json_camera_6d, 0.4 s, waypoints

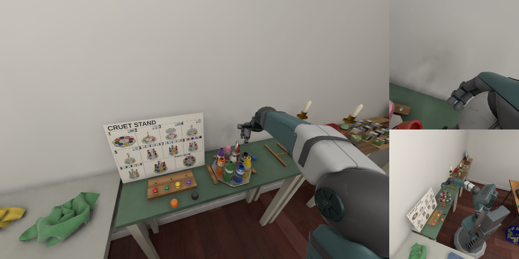R 270 55 703, -3 82 57, 16 -56 81, 39, tips 15 20 125, 24 74 126, 6 74 125. Base. Camera 570, 0 -83 -55
{"arm": {"position": [0.270, 0.055, 0.703], "rotation": [-0.986, -0.114, 0.119, 0.163, -0.559, 0.813], "gripper": 0.039, "thumb": [0.015, 0.020, 0.125], "index": [0.024, 0.074, 0.126], "middle": [0.006, 0.074, 0.125]}, "base": [0.000, 0.000, 0.000]}

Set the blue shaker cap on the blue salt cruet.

{"arm": {"position": [0.338, 0.117, 0.730], "rotation": [-0.957, -0.197, 0.214, 0.289, -0.559, 0.777], "gripper": 0.040, "thumb": [0.015, 0.019, 0.125], "index": [0.024, 0.074, 0.126], "middle": [0.006, 0.074, 0.126]}, "base": [0.000, 0.000, 0.000]}
